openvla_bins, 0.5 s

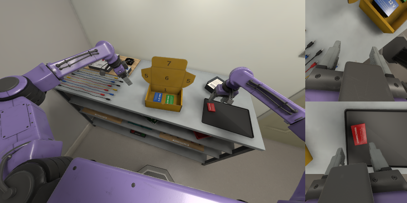R 388 -8 651, 2 49 87, 99 13 -10, 59. L -154 -142 676, 32 47 82, 36 74 -57, 70. Base. Head 13 53. Camera 1476, 0 -60 -80

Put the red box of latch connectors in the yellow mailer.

130 129 128 128 128 128 160 128 128 128 128 128 128 190 128 128 128 128 128
